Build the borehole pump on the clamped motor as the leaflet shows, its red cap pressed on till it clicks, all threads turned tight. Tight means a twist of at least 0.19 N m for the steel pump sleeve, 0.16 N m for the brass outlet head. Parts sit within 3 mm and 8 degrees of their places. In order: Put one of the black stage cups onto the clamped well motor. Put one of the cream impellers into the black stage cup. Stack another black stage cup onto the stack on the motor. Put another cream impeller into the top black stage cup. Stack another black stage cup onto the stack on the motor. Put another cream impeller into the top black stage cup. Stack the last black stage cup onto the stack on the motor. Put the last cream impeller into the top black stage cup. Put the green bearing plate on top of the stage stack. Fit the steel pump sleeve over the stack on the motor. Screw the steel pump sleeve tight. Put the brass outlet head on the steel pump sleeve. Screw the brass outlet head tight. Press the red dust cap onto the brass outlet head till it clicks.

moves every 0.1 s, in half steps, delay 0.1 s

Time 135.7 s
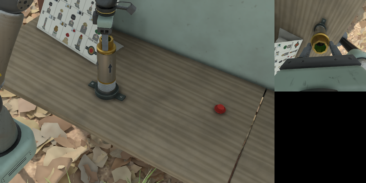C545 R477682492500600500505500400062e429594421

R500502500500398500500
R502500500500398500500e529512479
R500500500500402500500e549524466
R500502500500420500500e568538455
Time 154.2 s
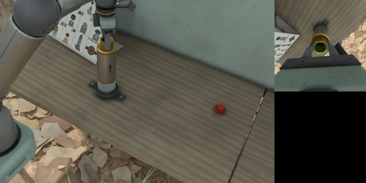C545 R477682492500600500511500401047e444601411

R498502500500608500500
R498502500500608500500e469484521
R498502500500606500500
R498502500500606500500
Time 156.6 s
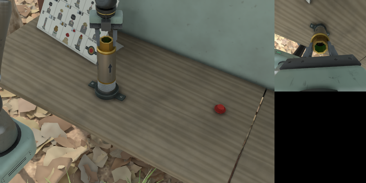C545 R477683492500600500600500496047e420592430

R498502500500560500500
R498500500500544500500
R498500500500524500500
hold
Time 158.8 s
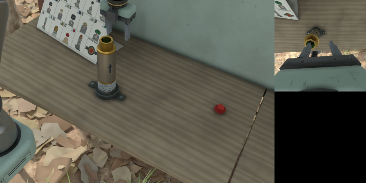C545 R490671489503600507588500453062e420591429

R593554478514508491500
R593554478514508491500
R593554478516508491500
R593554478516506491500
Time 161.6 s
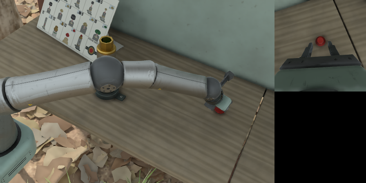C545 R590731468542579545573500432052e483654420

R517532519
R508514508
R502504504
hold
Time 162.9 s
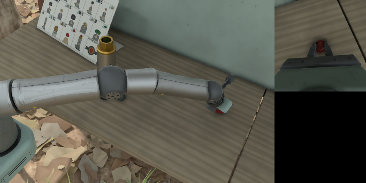C545 R594739473542579545572500431026e485665425

R486460501500498500500
R470448503500496500500e485428481
R448438508500494500500e475404473
R429438513500492500500
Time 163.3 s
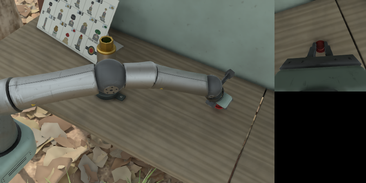C545 R590731473542579545573500432026e483656423

R417438516500492502500
R411440516500492502500
R411440516498492502500
R409440516498490502500
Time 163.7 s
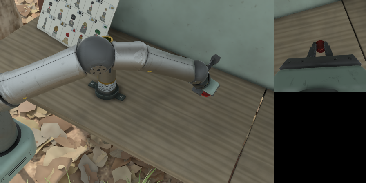C545 R573717476540578548577500436026e474633418

R411442516500490502500
R411440514500490500500e441430479
R411440516500490500500
R411440516500492502500
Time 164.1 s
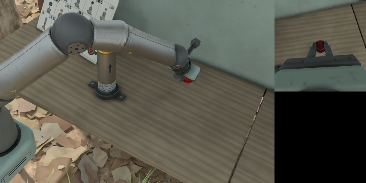C545 R553704480536579550581499442026e461615414

R411440516500492502500
R411438516500490502500
R413440516500490502500
R413440516500492500500
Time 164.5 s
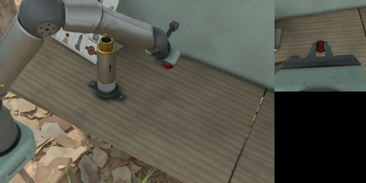C545 R533690483533579552585500447026e445602413

R411440516500492500500
R411440516498490502500
R411444516498490502500e416468500
R409450518500492500500
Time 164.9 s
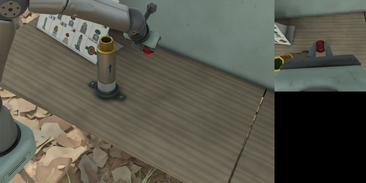C545 R513677487529579553588499453026e426592413

R409464516500492500500
R407476518500490502500
R409490518500490502500
R413502516500492500500
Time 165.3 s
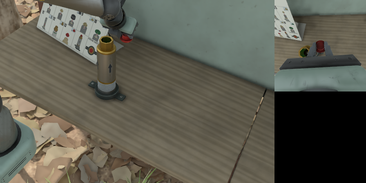C545 R493669491526579555591499459026e407587415

R435508513500494500500
R458508510
R482504505
hold
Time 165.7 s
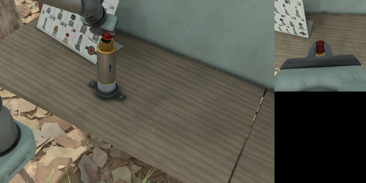C545 R478670494523579556593499462026e394586418

hold
hold
R500504500
R500510500
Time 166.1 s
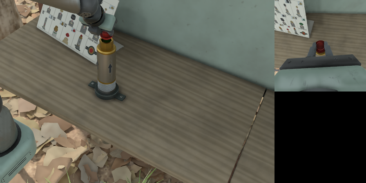C545 R478670494523579556593499463026e394586418

R500518500
R500522500
R500526500
R500530500
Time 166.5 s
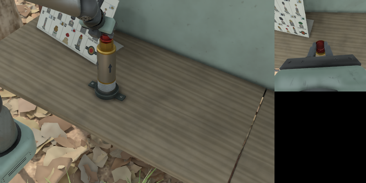C545 R478673494523579556593499463026e396586417

R502528502
R500524500
hold
hold
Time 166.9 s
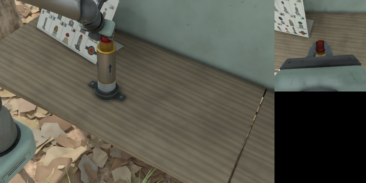C545 R478675494524578557593499462026e397586417

R500522500
R500518500
R500512500
R500506500
R500502500
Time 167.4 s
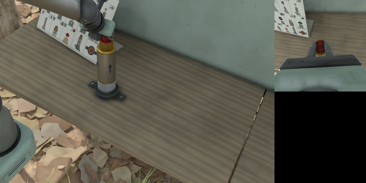C545 R478675494524579557593499462026e397586417

R500498500
hold
hold
R500498500498498500524
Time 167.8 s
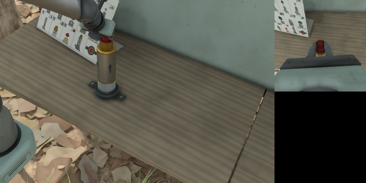C545 R478675494523579556593500462026e397586417

hold
hold
hold
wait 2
R498490494500500500540
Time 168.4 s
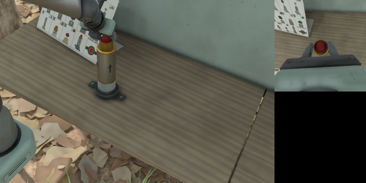C545 R478674494523580556593499463050e397586417

R493474486500500500540
R487450473500500500540
R484432463500500500517
R484424459e423506517
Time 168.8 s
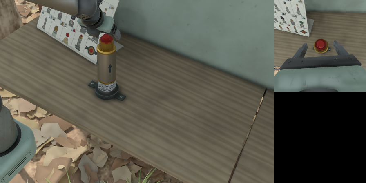C545 R476668491523580556593499463092e390586418

R484428461
R489446470
R493466480
R498486490
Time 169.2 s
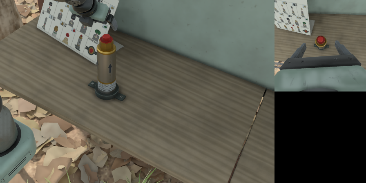C545 R473652482523580556593499463100e375587421

hold
hold
hold
hold
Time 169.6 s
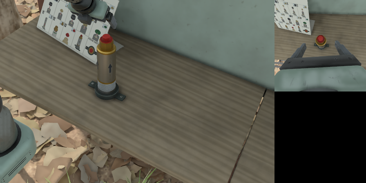C545 R472651481523580556593499463100e374588421

hold
hold
hold
hold
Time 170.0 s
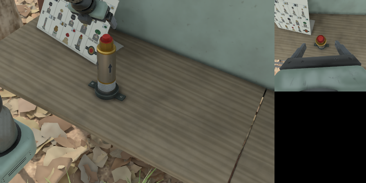C545 R472651481523580556593499463100e374588421

hold
hold
hold
hold
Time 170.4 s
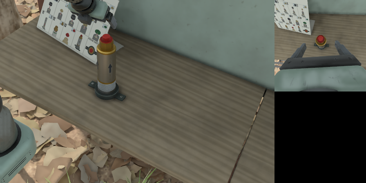C545 R472651481523580556593499463100e374588421

done
